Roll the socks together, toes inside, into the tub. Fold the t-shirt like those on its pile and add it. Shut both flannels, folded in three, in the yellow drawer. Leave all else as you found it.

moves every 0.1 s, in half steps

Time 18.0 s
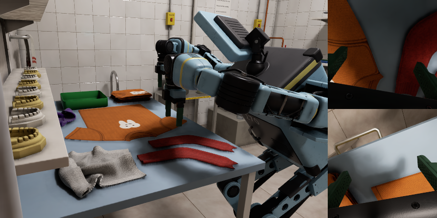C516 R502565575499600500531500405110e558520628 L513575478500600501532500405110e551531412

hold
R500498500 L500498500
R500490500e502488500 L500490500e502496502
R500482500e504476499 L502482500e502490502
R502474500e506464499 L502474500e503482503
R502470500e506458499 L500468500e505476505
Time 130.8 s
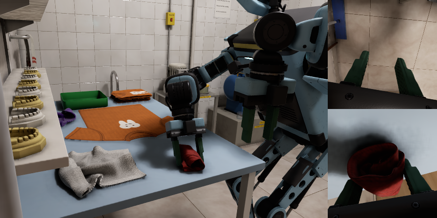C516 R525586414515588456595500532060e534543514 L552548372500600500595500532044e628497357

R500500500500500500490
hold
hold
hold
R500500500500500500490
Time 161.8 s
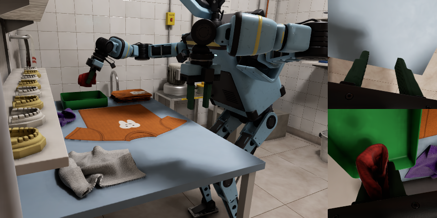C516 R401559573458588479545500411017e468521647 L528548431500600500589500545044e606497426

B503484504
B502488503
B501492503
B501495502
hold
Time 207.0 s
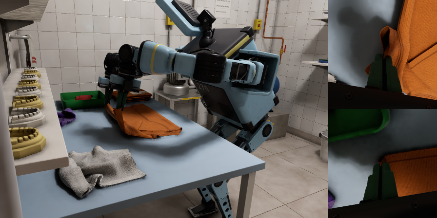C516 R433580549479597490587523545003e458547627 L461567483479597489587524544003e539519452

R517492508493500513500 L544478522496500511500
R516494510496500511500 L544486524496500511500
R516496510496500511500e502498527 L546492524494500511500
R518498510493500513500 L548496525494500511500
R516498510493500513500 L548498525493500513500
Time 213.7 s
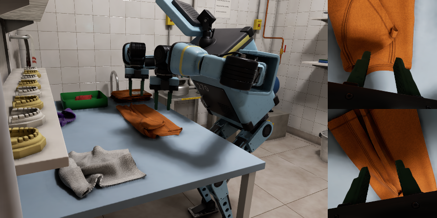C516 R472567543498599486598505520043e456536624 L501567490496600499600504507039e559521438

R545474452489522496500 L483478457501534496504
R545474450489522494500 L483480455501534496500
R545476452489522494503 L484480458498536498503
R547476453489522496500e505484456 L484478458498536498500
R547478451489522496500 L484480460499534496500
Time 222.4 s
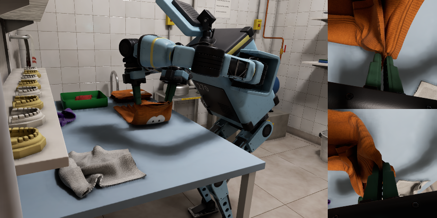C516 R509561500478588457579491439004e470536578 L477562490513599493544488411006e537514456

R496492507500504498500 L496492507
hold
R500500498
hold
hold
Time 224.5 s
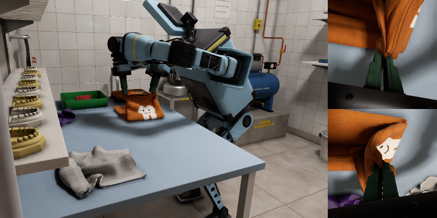C516 R490560535477588458578490438004e453534612 L459561526514599492544486411006e519512491

B500482499
B500487500
hold
hold
hold
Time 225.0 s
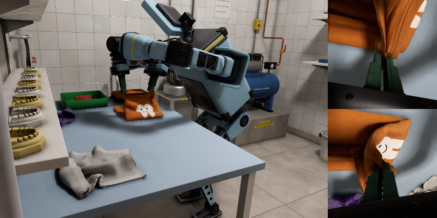C516 R489560539477588458578490438004e450534617 L457561529514599492544486411006e516512496

hold
hold
hold
hold
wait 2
R499500504 L500502502
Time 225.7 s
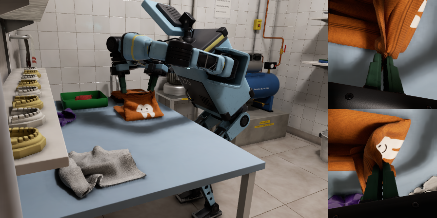C516 R489560539477588458578490438004e451534617 L457561529514599492544486411006e517512496

R491506521497504497500 L494508511495500497500
R482512537493508494500 L489514522491500496500e477490530
R476514546491510492500 L484518529489500496500e473484539
R477512548493510492500 L484518527489500496500e473486541
R479514549493508492500 L486518526489502494500
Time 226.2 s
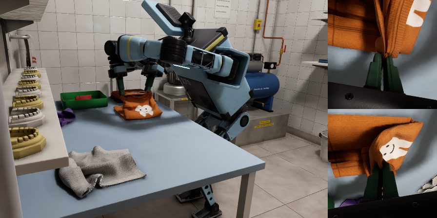C516 R484562550479586454573482434004e445539627 L454565536518597483543477413006e511510504

R478516544493508492500 L486516526489502494500
R481522539493510492500 L489524522489500496500
R485528534495512495500 L490528518491500496500
R488534528495512497500 L492528517493502496500
R488534528493512496500 L492528517493502496500
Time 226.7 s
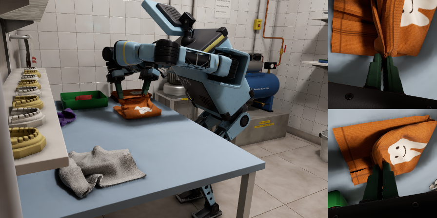C516 R479569559479584450565474428004e442546640 L452572541522594475540468414006e505513513

R487534530493512494500 L492528517491500496500e483506533
R487534530495510495500 L491528514491500496500e484498537
R489534522497508497500 L491526512493500496500e487500534
R493534515497504497500 L496528509495500497500
R496534511497502497500 L496528507495502497500
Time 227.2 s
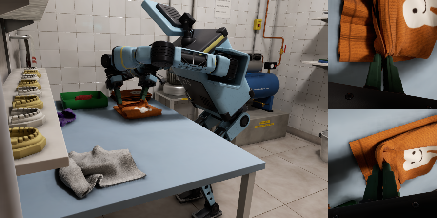C516 R476578565478582448559468426004e441555651 L450579545526591468539460417006e501515521

R497532512497502497500e504516529 L497526505494502499500
R498520508 L497516503496500499500
L498506500498500500500
R502502500
hold
hold
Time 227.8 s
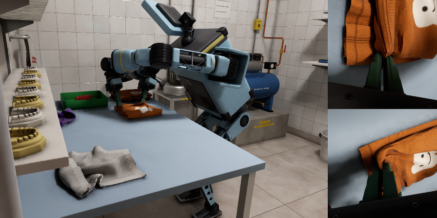C516 R476582566478582447558467426004e442557655 L450582545526590466538458418006e499517524

hold
hold
hold
hold
hold
L500500500
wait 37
R500496500492496490500 L500496500495500497500
R500490500483490482500 L498492500487502493500
R500488502480486479500 L497490503485502493500
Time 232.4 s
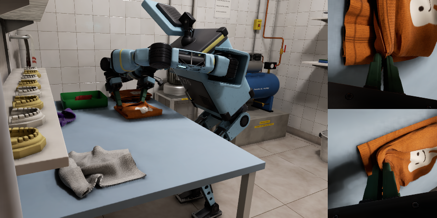C516 R476580566488579440559457431004e442558660 L449581546529587461536452420006e498517527

R500488500479488481510 L497492503487502493507
R500490500488494487500 L500492502493500496500
R500492502497498495514 L500494502498500500514
R498494502502500500500 L500494502502500502500
R498494502503500503514 L497496503504500501514
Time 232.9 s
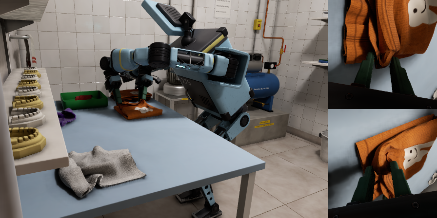C516 R476578567496576435558449437033e443560668 L449579546530585457535449422034e497517531

L497496503504500501500
R498494502503502503503 L497494505503500503503
R498478510509506504500 L496480511509498506500
R496462518517510508503 L492464519517498508503
R495454522520510510500e483440457 L490456520520498510500
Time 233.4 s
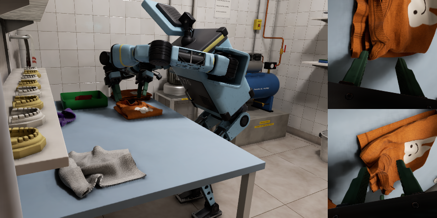C516 R475572569489581442557458430046e441555663 L447574549526590466538458418047e498514529

R496456520522510511503 L489458522522498511503
R501460513524510511500 L495462515522498513500
R507464506525510509504 L501464506519498514503
R512464503525512509500e499430438 L504466501519498514500
R510464502525512509503e504414444 L504466501522498513504
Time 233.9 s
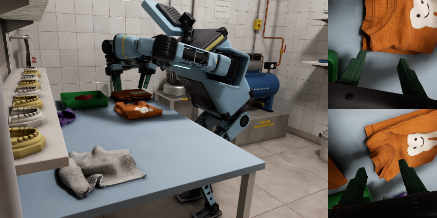C516 R476562572476590463552480417056e439538648 L447564552515598485543479412057e503508520

R510466502525510509500e509408451 L504466501522498513500
R510468502523510509500e514420454 L504468501519500514500
R508480502513506505500e509450475 L502480502512500509500
R504492501504502501500
hold
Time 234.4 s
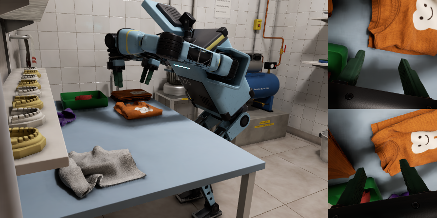C516 R478557572470592477548493412056e441521639 L447558552508600496545493411057e507506512

R498500500 L500500500
hold
hold
hold
R498502498
L500500498
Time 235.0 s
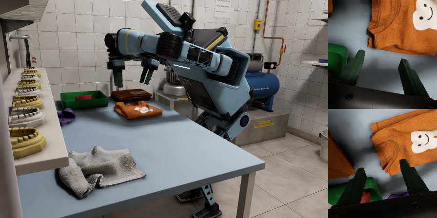C516 R478557572470592476548493412056e441522639 L447558552508600496545493411057e507506512

hold
hold
hold
R501530494498498498500e498496508 L496528507497500497500
R498560489497498493500e495510515 L495556513495500493500
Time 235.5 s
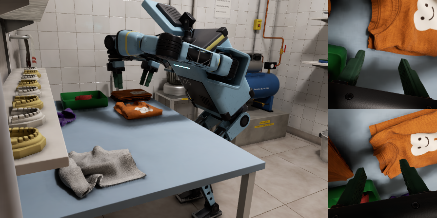C516 R478562571471593476549492413056e441521640 L447562553509599495545491411057e507507512

R494572489496498491500e492536517 L493570515494500491500
R497568487495498493500e494546511 L493564513493500492500
R500542492497498495500 L496538507
L500514502
L500500500500500500500
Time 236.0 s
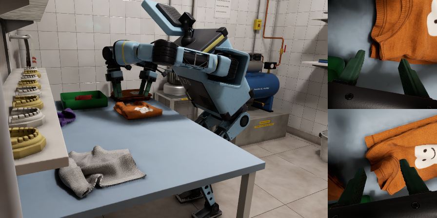C516 R477573569476593473549488414056e440529642 L446573555514599492544486412057e503513517

hold
hold
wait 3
L498500502
hold
L500500500
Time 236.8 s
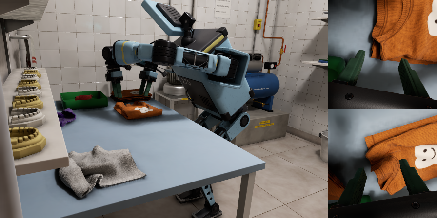C516 R477573569476593473549488414056e440529642 L446573555514599491544486411057e502513518

hold
R500508502498500500494 L500508498500500500497
R497520505 L500522498
R494530507498500500488 L499534496500502500500
R495532505496498499500 L499538496
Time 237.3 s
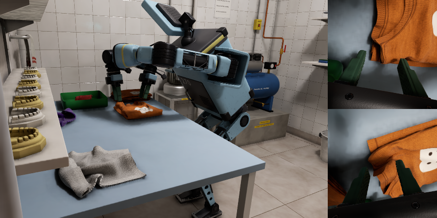C516 R477577570476593471549486414044e439531644 L446578555514599491544486411054e502516517

R497530503 L501534496
R500526502 L500526500
R500522500 L500522500500500500497
R500522500 L500522500
R500522502 L500522500
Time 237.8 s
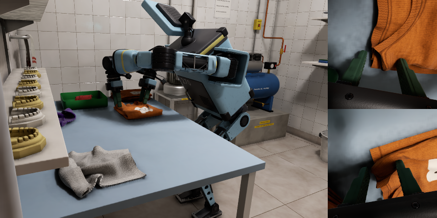C516 R477584570477593470550485415044e439536646 L446585554514599491544486411051e502520516

R500522500 L500520500
R500516500 L500516500
R500508500
hold
L500502500
hold
R500502500500500500495 L500502498500500500494
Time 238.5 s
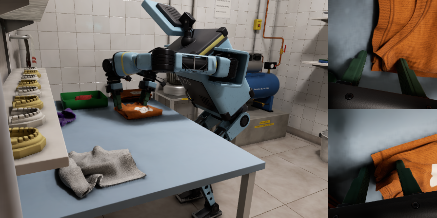C516 R477586570477593470550485415044e439538646 L446587555514599491544486411051e501521517

R500502498 L501502496
R501502496500500500493 L503502495500500500488
R501502494 L503502495
R501504494502500500492 L504502493500500500482
R503504495 L504502493
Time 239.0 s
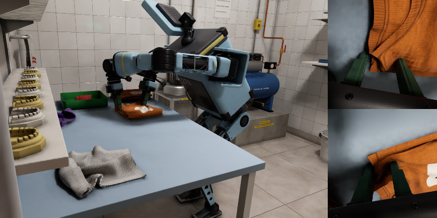C516 R477586569477592470550484415026e439539645 L447587553514599491543485411038e502521515

R503504495502500500495 L501502494502500500490
L501504494502500500490
R501504496500500500493 L503504495500500500490
R501506494 L503504495
R503506495500500500494 L501506494500500500492
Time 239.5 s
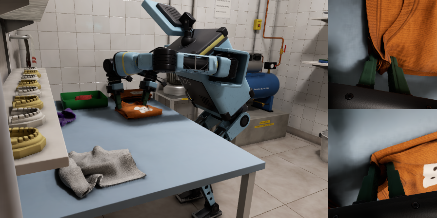C516 R478586568477592470550484415016e440539644 L447587552514599491543486411019e503521514

R503506495 L501506494
R503506495502500500496 L504506493502500500494
R503506495e502494490 L504506493
R503508495 L504508493
R503508495 L504510493
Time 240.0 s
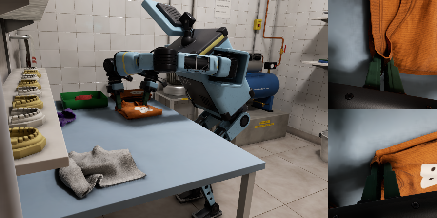C516 R478586567476592470550485415007e440538642 L448587550513599492544487411008e504521512

R503508495
L503510497
hold
hold
R502490498506502501500 L503492497504500501500
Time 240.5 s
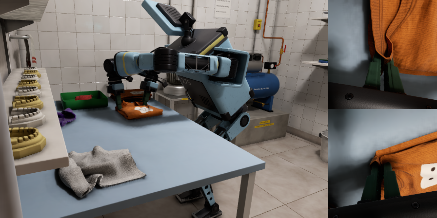C516 R479586566476592470550485414007e440538641 L448587550513599492544487411008e504521512

R502474498512504503500 L503476497507498504500
R503464497511504504500 L501464494511498506500
R503458497511504506500 L500458498511498506500
R504458499513504507500e511460468 L500458498511500504500e515478479
R502462498511504504500e509448475 L500464500511500504500e515480487
